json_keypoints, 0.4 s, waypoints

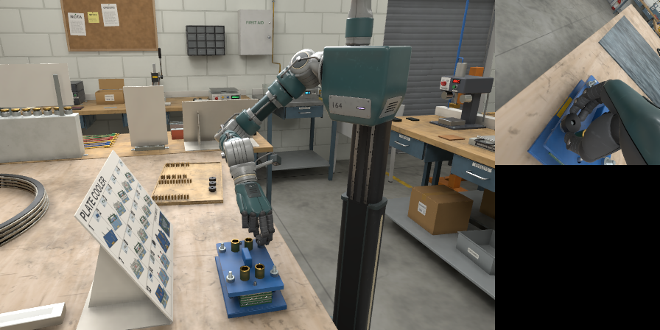R 464 -6 88, 3 1 -100, 38 92 2, 26, tips 15 29 123, 24 71 125, 6 68 124, -10 41 58, -22 40 53. Base. Camera 1042 529 545, -67 -67 -32, -71 71 0
{"arm": {"points": [461.0, -7.7, 208.1, 455.4, -26.9, 87.6, 472.9, 15.1, 88.7], "thumb": [15.5, 28.8, 123.1], "index": [23.9, 70.5, 125.4], "middle": [6.3, 68.1, 124.5], "ring": [-9.8, 40.7, 58.1], "little": [-22.0, 39.9, 52.9]}, "base": [0.0, 0.0, 0.000]}

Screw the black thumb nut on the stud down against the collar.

{"arm": {"points": [463.1, -7.2, 208.5, 473.6, -24.2, 88.3, 457.2, 15.3, 88.9], "thumb": [14.5, 30.3, 124.3], "index": [22.9, 70.2, 125.5], "middle": [6.3, 65.1, 125.5], "ring": [-9.8, 39.7, 66.1], "little": [-21.0, 38.9, 59.9]}, "base": [-0.1, 0.1, 0.001]}
